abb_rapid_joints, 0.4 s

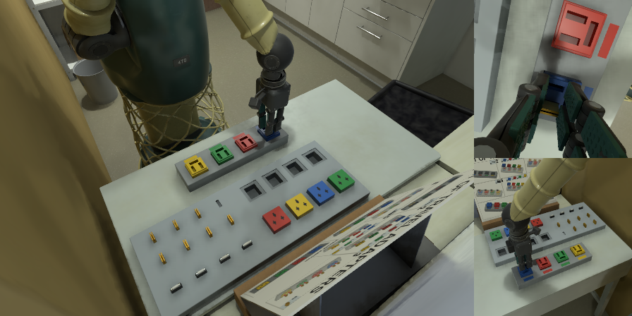R joints 152 -10 32 115 -12 -36 134, 572 91 83, 0 0 -100, -100 4 0, 21. Torso joints 442. Camera 1062 -315 705, -55 32 -77, 55 84 -4
MoveAbsJ [151.7,-10.3,31.9,115.5,-11.6,-36.2,134.2], vmax, fine, tool0;
g_MoveTo 21.1;
Set_torso [442.5];

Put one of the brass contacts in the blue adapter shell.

MoveAbsJ [150.9,-10.7,31.5,115.7,-11.8,-35.0,133.8], vmax, fine, tool0;
g_MoveTo 0.0;
